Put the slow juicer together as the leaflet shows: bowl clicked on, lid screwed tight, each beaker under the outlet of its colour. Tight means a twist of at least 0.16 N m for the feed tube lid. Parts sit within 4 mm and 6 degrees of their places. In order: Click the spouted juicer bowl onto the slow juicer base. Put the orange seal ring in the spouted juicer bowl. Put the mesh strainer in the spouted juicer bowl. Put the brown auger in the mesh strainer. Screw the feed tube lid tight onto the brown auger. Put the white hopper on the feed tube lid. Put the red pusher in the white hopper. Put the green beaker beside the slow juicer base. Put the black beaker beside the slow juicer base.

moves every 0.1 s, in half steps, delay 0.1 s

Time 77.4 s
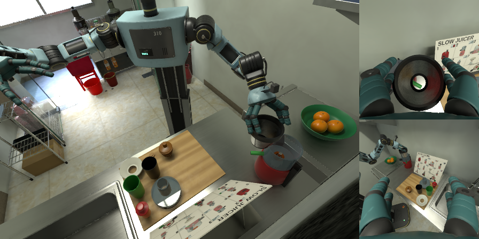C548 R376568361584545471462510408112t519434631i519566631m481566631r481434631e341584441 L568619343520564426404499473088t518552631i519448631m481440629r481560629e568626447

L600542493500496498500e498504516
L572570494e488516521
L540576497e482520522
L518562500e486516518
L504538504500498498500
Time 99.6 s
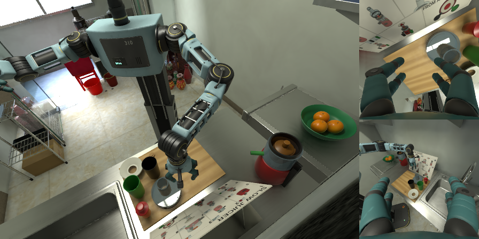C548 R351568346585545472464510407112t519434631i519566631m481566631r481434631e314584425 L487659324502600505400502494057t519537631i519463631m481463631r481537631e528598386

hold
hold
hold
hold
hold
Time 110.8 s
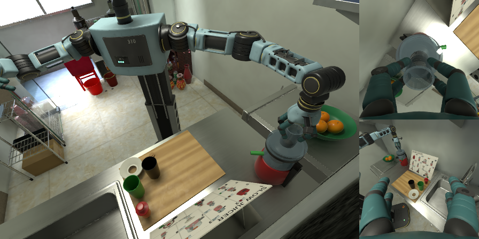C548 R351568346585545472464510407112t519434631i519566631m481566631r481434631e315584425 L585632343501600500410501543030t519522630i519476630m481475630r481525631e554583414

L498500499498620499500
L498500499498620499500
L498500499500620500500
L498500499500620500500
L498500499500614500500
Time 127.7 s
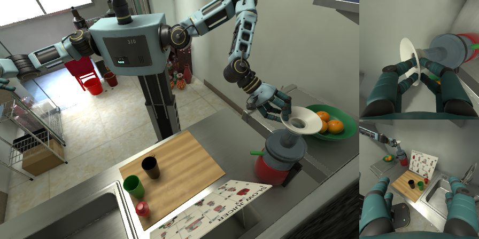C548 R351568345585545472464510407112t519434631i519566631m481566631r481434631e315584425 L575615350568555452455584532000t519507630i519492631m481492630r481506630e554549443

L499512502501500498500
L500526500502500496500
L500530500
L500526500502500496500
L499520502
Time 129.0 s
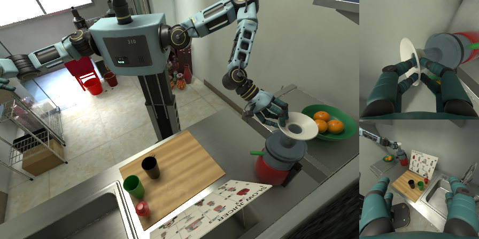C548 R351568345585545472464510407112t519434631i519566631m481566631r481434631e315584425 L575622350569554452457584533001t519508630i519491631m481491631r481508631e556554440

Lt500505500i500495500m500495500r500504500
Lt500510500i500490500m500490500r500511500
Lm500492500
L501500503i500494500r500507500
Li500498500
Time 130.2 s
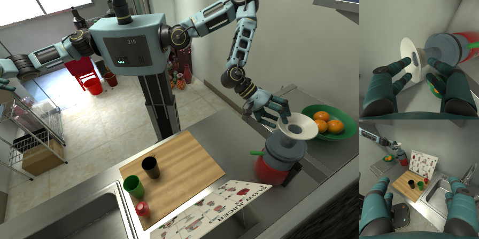C548 R351568345585545472464510407112t519434631i519566631m481566631r481434631e315584425 L573620352569554452457584533035t519526631i519475631m481474631r481525631e555552441

L401506495494500513500
L388528476492498518500
L380542464490498522500
L377546460487496525500
L379546461485496528500
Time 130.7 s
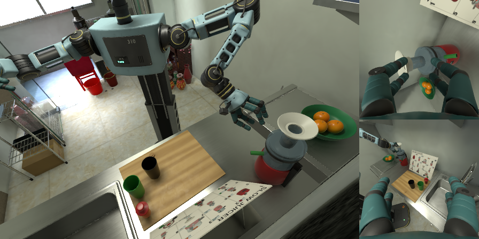C548 R351568345585545472464510407112t519434631i519566631m481566631r481434631e315584425 L548623349563559450447580528044t519530631i519470631m481470631r481530631e559568432

L378546463484496530500
L378546463485496533500
L377546462484496535500
L377546460484496537500
L378548459484496537500
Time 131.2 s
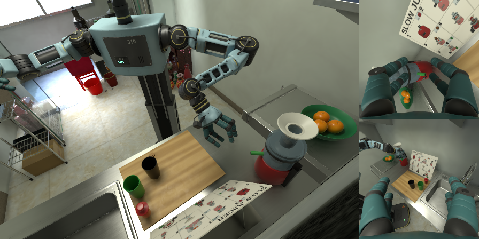C548 R351568346585545472464510407112t519434631i519566631m481566631r481434631e315584425 L521634340550567445428567517044t519530631i519470631m481470631r481530631e552600417

L380548459484496537500
L380548459483496538500
L379548461483496538500
L379548461483496538500
L379546461483496538500e425556473
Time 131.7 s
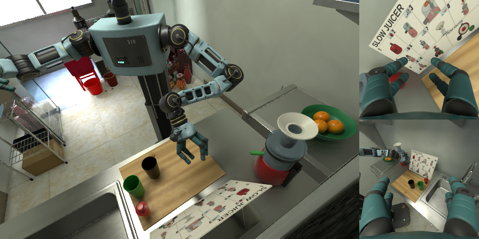C548 R351568345585545472464510407112t519434631i519566631m481566631r481434631e315584425 L494645330533572439411546507044t519530631i519470631m481470631r481530631e536619408

L381546462484496537500e424548475
L382548460484498537500e422542478
L382548460486498535500e419540481
L383550458487498534500e416534482
L383550458488498532500e412528482
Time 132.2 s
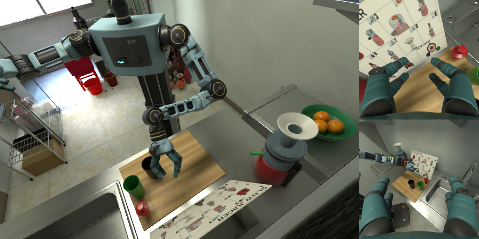C548 R350568345585545472464510407112t519434631i519566631m481566631r481434631e315584425 L467655320516572432402521499044t519530631i519470631m481470631r481530631e518629402

L384552457490498528500e410520481
L388550456490498526500e410512481
L408544461491500520500
L432536470493500515500
L464522482
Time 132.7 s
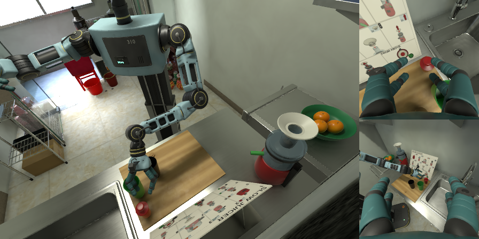C548 R350568345585545472464510407112t519434631i519566631m481566631r481434631e314584425 L442666310505569428400502496044t519530631i519470631m481470631r481530631e499632398

L488510492
hold
L505500502499502502500
L504500502
hold
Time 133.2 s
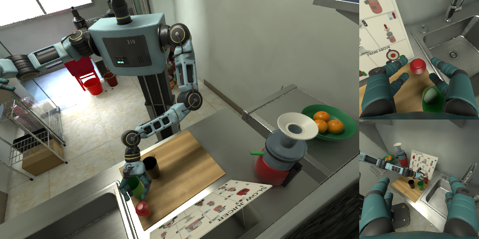C548 R350568346585545472464510407112t519434631i519566631m481566631r481434631e314584425 L439668309503568427400500496044t519530631i519470631m481470631r481530631e497632398

L503502499
L506514487
L508526473
L508536462
L507540459
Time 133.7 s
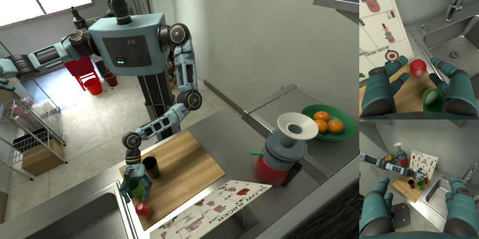C548 R350568346585545472464510407112t519434631i519566631m481566631r481434631e314584425 L439671306502568427400500497044t519530631i519470631m481470631r481530631e496631398

L506538463
L505530469
L504518482
hold
hold
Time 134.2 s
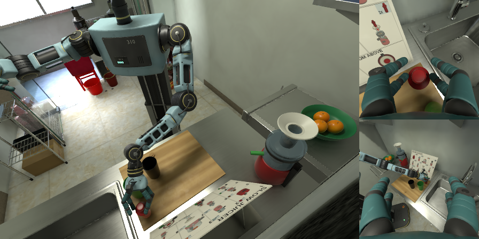C548 R350568345585545472464510407112t519434631i519566631m481566631r481434631e314584425 L440678298502568427400500497044t519530631i519470631m481470631r481530631e490629395

hold
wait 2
L504498500
L506498501
hold
hold
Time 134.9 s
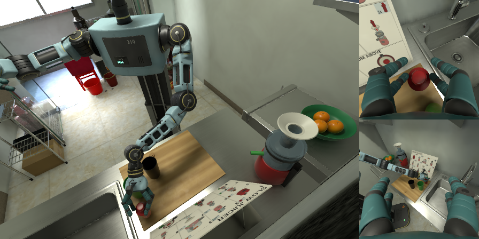C548 R350568345585545472464510407112t519434631i519566631m481566631r481434631e314584425 L440678298502568427400500497044t519530631i519470631m481470631r481530631e490629395

hold
hold
Lt500489500i500512500m500512500r500488500
hold
Lt500489500i500512500m500512500r500488500
Lt500498500i500504499m500504499r500496499
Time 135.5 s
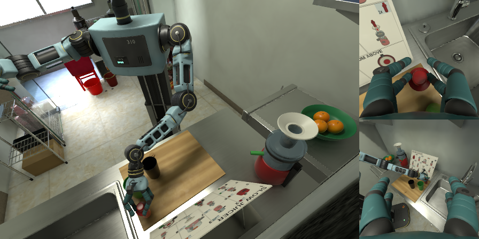C548 R350568345585545472464510407112t519434631i519566631m481566631r481434631e314584425 L440678298502568427400500497023t519520631i519480631m481480631r481520631e490629395

Lt500495499i500508498m500508498r500492498
Lt500495498i500508497m500509497r500491497
Lt500494498i500509497m500510497r500490497
Lr500490497
Li500503499
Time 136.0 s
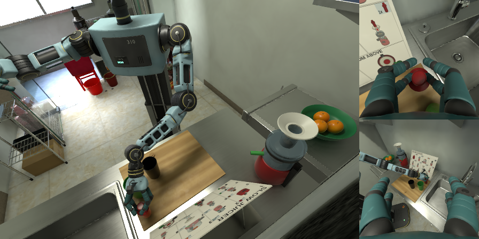C548 R350568345585545472464510407112t519434631i519566631m481566631r481434631e314584425 L440679298502568427400500497007t519513629i519491628m481482631r481518631e490629395

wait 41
L506486505
L516464509500498500500
L535442520e547500503
L561428534500496500500e574504511
L587424546500494500500e592504519
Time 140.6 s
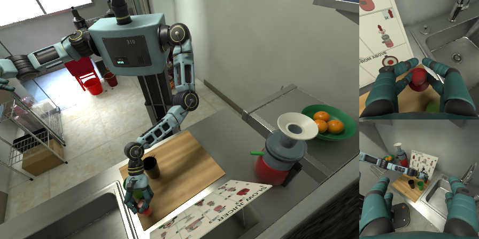C548 R350568345585545472464510407112t519434631i519566631m481566631r481434631e314584425 L442674299503568427400500496006t519513629i519491628m481482631r481518631e494629395

L600422551500492500500e596502525
L604422551500490500500e593494528
L604422551501488498500e586488528
L602422550499488497500e584482529
L602422550499488497500
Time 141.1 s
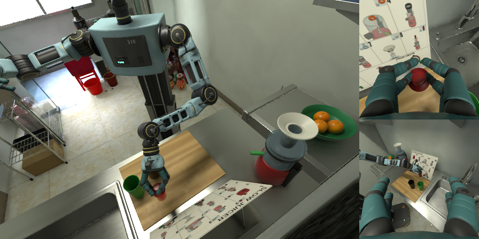C548 R350568346585545472464510407112t519434631i519566631m481566631r481434631e314584425 L465655311507568427401499490006t519513629i519491628m481482631r481518631e519629403

L603422548500488500500
L603422548500486500500
L604420547500486500500e574458531
L604420547501486498500
L603418544501486498500
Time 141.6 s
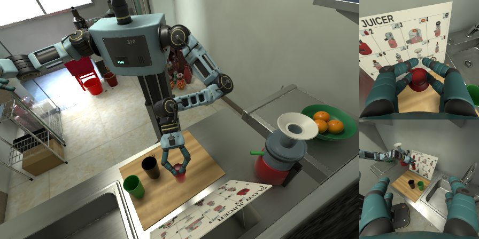C548 R350568346585545472464510407112t519434631i519566631m481566631r481434631e315584425 L487638321514567427402499481006t519513629i519491628m481482631r481518631e537621411

L604418542501484498500
L604416542500484500500
L605416540500484500500e562430543
L604416538501486498500e557426545
L603414533501486498500
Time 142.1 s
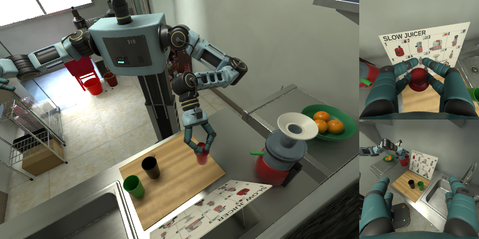C548 R351568345585545472464510407112t519434631i519566631m481566631r481434631e315584425 L510620330521567429404499471006t519513629i519491628m481482631r481518631e551607421

L603412529501486498500
L605412525502484501500
L607412520502484501500
L610414514501484498500
L613422507501486498500
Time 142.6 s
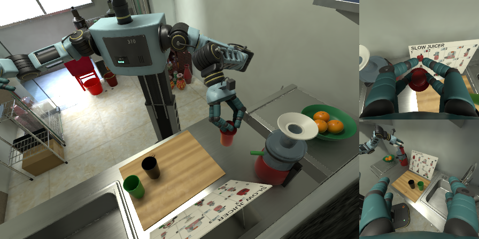C548 R351568346585545472464510407112t519434631i519566631m481566631r481434631e315584425 L532601335528568432408499461006t519513629i519491628m481482631r481518631e554603427

L619430503501486498500
L626444502500486500500
L632460504500488500500e505492504
L635478512500488500500e500506509
L635494521501488498500e499512513
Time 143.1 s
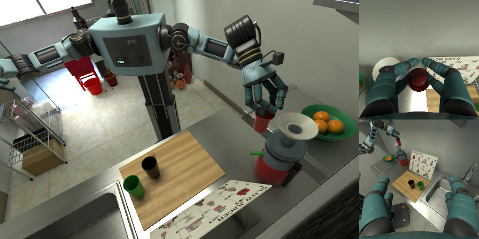C548 R351568345585545472464510407112t519434631i519566631m481566631r481434631e315584425 L559589335534569435412499453006t519513629i519491628m481482631r481518631e555602427

L630512528499488497500e493524515
L620530530499490497500
L595540527
L563542522501494498500
L531532514
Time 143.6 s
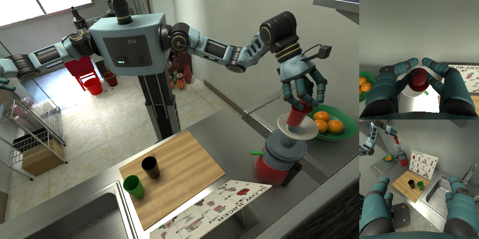C548 R351568346585545472464510407112t519434631i519566631m481566631r481434631e315584425 L585593340538568437414499448006t519513629i519491628m481482631r481518631e553608430

hold
hold
hold
hold
hold
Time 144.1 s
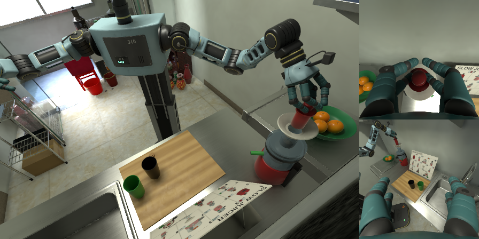C548 R351568345585545472464510407112t519434631i519566631m481566631r481434631e315584425 L587597341539568438415500447006t519513629i519491628m481482631r481518631e552610431

hold
hold
L496498505
hold
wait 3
L500514500499500502500
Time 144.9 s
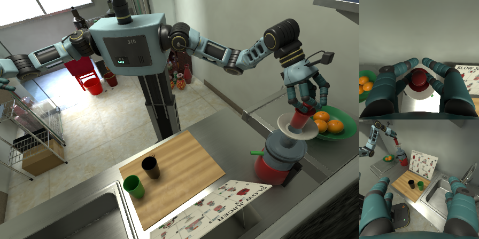C548 R351568345585545472464510407112t519434631i519566631m481566631r481434631e315584425 L587597342539568438415500447006t519513629i519491628m481482631r481518631e552610431

L502532496498500504500
L502552496
L500562500
L499566502e482532520
L498566504e484530521
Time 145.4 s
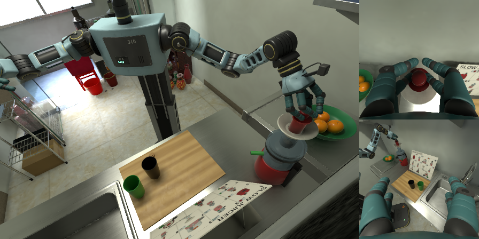C548 R351568345585545472464510407112t519434631i519566631m481566631r481434631e315584425 L587607341538569438415499447006t519513629i519491628m481482631r481518631e549616433

L498554504
L497544503
L497532503
L499524502
hold
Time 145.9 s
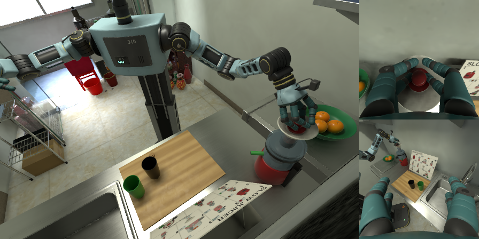C548 R351568345585545472464510407112t519434631i519566631m481566631r481434631e315584425 L587617340538569438415499447006t519513629i519491628m481482631r481518631e546621437

hold
hold
Lt500501501i500498501m500507498r500493498
Lt500507502i500491502m500500499r500500499
Lt500514502i500483503m500492500r500508500
Lt500514501i500482502m500489500r500511500
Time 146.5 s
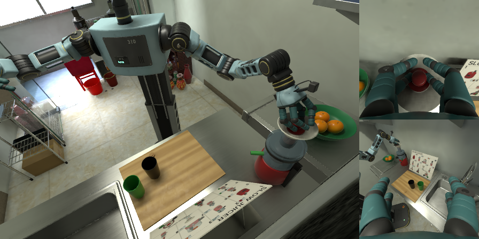C548 R351568345585545472464510407112t519434631i519566631m481566631r481434631e315584425 L587618340538569438415499447019t519519630i519484629m481480630r481520631e546621437

Lt500510501m500489501r500511501
Lm500494500r500506500
L498498504m500498500
Li500498501
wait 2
L490482517t500506500i500494500m500494500r500506500
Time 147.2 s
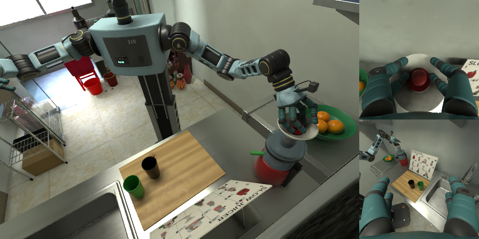C548 R351568345585545472464510407112t519434631i519566631m481566631r481434631e315584425 L587618341538569438415499447042t519529631i519470631m481471631r481529631e546621437

L477466531t500518500i500483500m500482500r500518500
L451454541503504499500t500520499i500480499m500480500r500520500
L426456539506508501500i500484500m500484500
L398468527508514501500t500507500e502496505
L382482515510516502500t500502500e504494500
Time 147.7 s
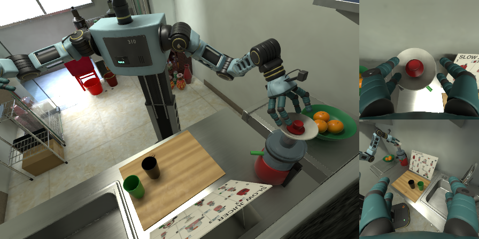C548 R351568346585545472464510407112t519434631i519566631m481566631r481434631e315584425 L575610347536570438413500450082t519549631i519451631m481452631r481548631e545622439

L371496504510520502500e504494495
L369506498510522502500e505494489
L369512494510526502500e505492485
L370518492510528502500e506490481
L371524490510530502500e505490478
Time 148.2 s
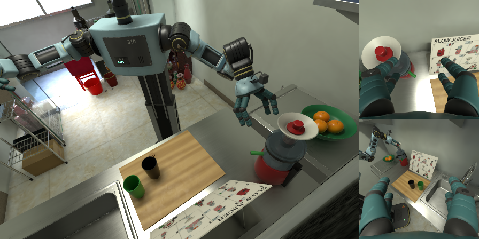C548 R351568345585545472464510407112t519434631i519566631m481566631r481434631e315584425 L547611346525574438406503465083t519550631i519450631m481450631r481550631e546620437

L373532489510532502500e504490477
L375538490508534501500e502492477
L378544489507534503500e501494478
L381554491505534502500e498498479
L383560492505536504500e496502480
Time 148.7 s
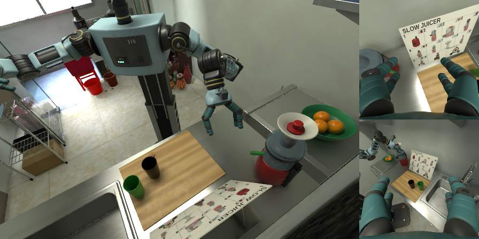C548 R351568345585545472464510407112t519434631i519566631m481566631r481434631e315584425 L519620343511578438401504488083t519550631i519450631m481450631r481550631e547618432

L387568493505536504500
L391570495505536504500
L392574497503536503500
L393576500500536504500
L392576502500536504500
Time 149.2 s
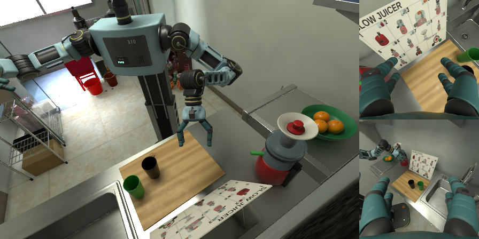C548 R351568345585545472464510407112t519434631i519566631m481566631r481434631e315584425 L494636341494580440401503514083t519550631i519450631m481450631r481550631e544622428

L389572503499536506500
L387568502498534505500
L385564501498534505500
L384560500496532505500
L381558497496530505500
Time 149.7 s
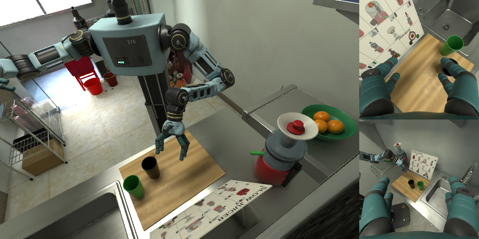C548 R350568346585545472464510407112t519434631i519566631m481566631r481434631e315584425 L470650341477579443408500538083t519550631i519450631m481450631r481550631e534630424

L380556494496528505500e436534471
L381556493496526505500e433530468
L384556490496522505500e431526469
L391556484494520504500
L412550480495516502500
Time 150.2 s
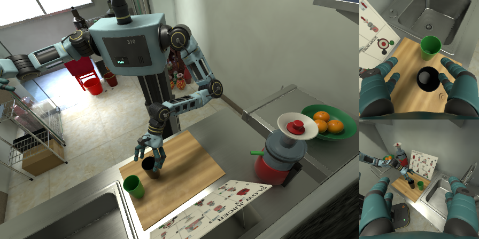C548 R350568345585545472464510407112t519434631i519566631m481566631r481434631e315584425 L443663338465577446416500554083t519550631i519450631m481450631r481550631e519637417

L438542481
L468528488497506501500
hold
hold
L503500503
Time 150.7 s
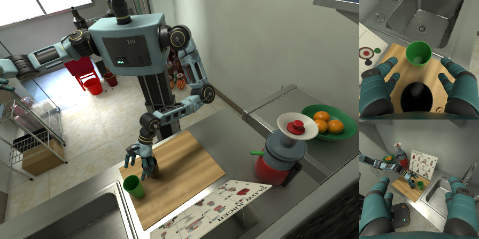C548 R350568345585545472464510407112t519434631i519566631m481566631r481434631e314584425 L435669335462576447419500558083t519550631i519450631m481450631r481550631e513638415

hold
hold
hold
L504500502
L504500500
hold
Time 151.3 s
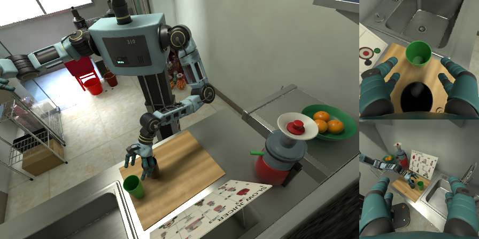C548 R350568345585545472464510407112t519434631i519566631m481566631r481434631e315584425 L435669335462576447419500558083t519550631i519450631m481450631r481550631e513638415

L504500502
hold
hold
L495514491
L487530481
L480544471499500502500
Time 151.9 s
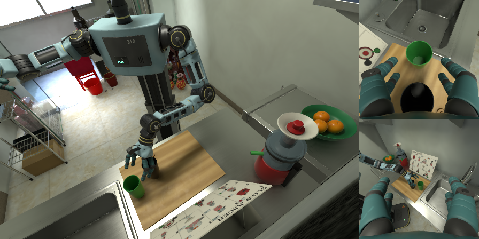C548 R350568346585545472464510407112t519434631i519566631m481566631r481434631e315584425 L434671333462576447419500558083t519550631i519450631m481450631r481550631e512639414

L477548468
L477546468
L478542470
L483536475
L487532481
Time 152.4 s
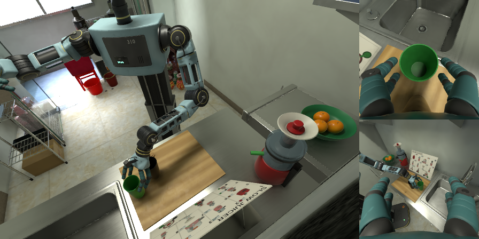C548 R350568345585545472464510407112t519434631i519566631m481566631r481434631e314584425 L429682326462575447419500558083t519550631i519450631m481450631r481550631e504639411

L492520488
hold
hold
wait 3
Lt500488500i500511500m500512500r500488500
Lr500487500
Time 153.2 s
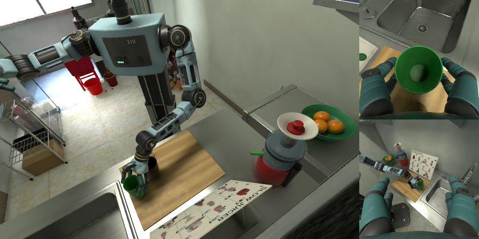C548 R350568346585545472464510407112t519434631i519566631m481566631r481434631e314584425 L428684324462575446419500558083t519549631i519450631m481450631r481550631e502639410

Lt500488500i500511500m500512500r500488500
Lt500495500i500511500m500511500r500490500
Lt500495500i500504500m500505500r500495500
Lt500499500i500500499m500501500r500499500
Lt500494499i500507499m500508499r500491499
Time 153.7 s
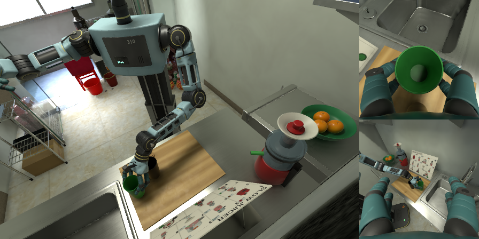C548 R350568346585545472464510407112t519434631i519566631m481566631r481434631e314584425 L428684324462575446419500558059t519538631i519462632m481462631r481537631e502639410

Lt500489499i500516498m500517498r500483498
Lt500485498i500522497m500523496r500478496
hold
L504486502500498500500t500487498
L506464501500496500500i500520497
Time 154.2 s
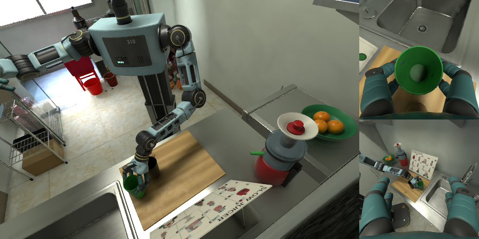C548 R350568346585545472464510407112t519434631i519566631m481566631r481434631e314584425 L428684324462575446419500558056t519536631i519463631m481463631r481535631e502639410

L527444499500490500500e520492494
L559432496500482500500
L593436493500474500500
L615448492500466500500
L625464495500462500500
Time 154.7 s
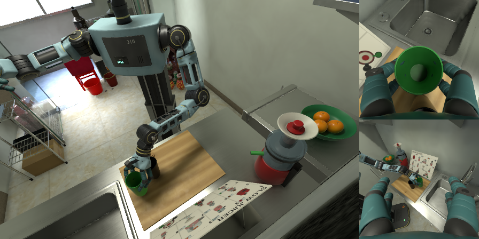C548 R350568345585545472464510407112t519434631i519566631m481566631r481434631e314584425 L438672323468575442412500548056t519536631i519463631m481463631r481535631e510638412

L628476498500458500500e550498531
L625484504500456500500e546498534
L621490508500454500500e541498536
L617494513500454500500e534500537
L615500517501452498500e528500536
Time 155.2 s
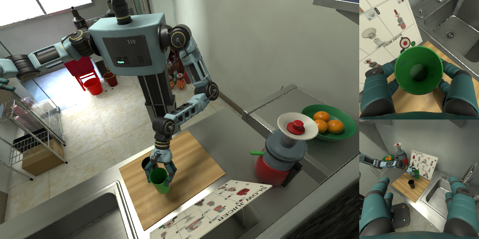C548 R350568346585545472464510407112t519434631i519566631m481566631r481434631e315584425 L463668323485575436402499522056t519536631i519463631m481463631r481535631e518638418

L610504523501452498500e522502538
L609508527501452498500e520502539
L604510531500454500500e516502542
L602514537501454498500e515502544
L601516543499452497500e513502545
